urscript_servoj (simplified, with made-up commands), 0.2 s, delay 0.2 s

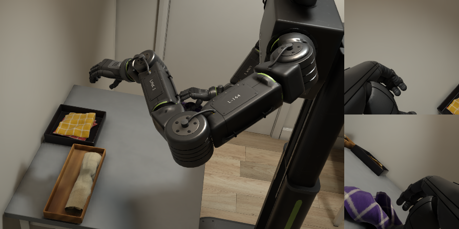R joints -15 48 -51 82 -104 -46 151, 327 -288 42, 58 8 -81, 80 12 58, 34, tips 13 16 104, 18 63 106, 3 62 105, -10 63 102, -23 65 92. L joints 64 46 -79 117 20 -55 73, 558 79 369, 33 -22 -92, -90 22 -37, 35, tips 13 -15 104, 18 -63 105, 3 -63 105, -11 -64 102, -23 -65 92. Torso joints 918. Base. Camera 286 1093 1111, 5 -78 -63, -98 -15 11
right: servoj([-0.2656, 0.8386, -0.8884, 1.4338, -1.8213, -0.7957, 2.6350])
right: rq_move(146)
right: set_thumb([0.013, 0.016, 0.104])
right: set_index([0.018, 0.063, 0.106])
right: set_middle([0.003, 0.062, 0.105])
right: set_ring([-0.010, 0.063, 0.102])
right: set_little([-0.023, 0.065, 0.092])
left: servoj([1.1136, 0.8086, -1.3739, 2.0349, 0.3408, -0.9558, 1.2707])
left: rq_move(144)
left: set_thumb([0.013, -0.015, 0.104])
left: set_index([0.018, -0.063, 0.105])
left: set_middle([0.003, -0.063, 0.105])
left: set_ring([-0.011, -0.064, 0.102])
left: set_little([-0.023, -0.065, 0.092])
set_torso([0.918])
set_base([0.000, 0.000, 0.0000])

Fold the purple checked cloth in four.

right: servoj([-0.2866, 0.8687, -0.8267, 1.5304, -1.6248, -0.6272, 2.4567])
right: rq_move(147)
right: set_thumb([0.013, 0.015, 0.104])
right: set_ring([-0.011, 0.063, 0.102])
